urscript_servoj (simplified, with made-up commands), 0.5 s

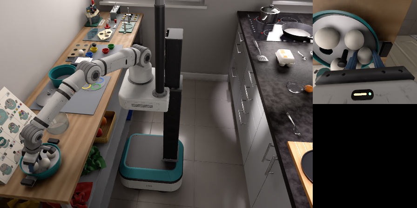R joints -61 71 43 -13 55 -118, 481 667 73, 26 8 -96, -11 99 5, 42. Torso joints 598. Base. Camera -191 1341 1106, 9 -75 -66, -99 -11 -1
servoj([-1.0613, 1.2341, 0.7574, -0.2327, 0.9623, -2.0668])
rq_move(159)
set_torso([0.598])
set_base([0.000, 0.000, 0.0000])

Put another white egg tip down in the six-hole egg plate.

servoj([-1.0614, 1.2369, 0.7596, -0.2338, 0.9579, -2.0653])
rq_move(124)
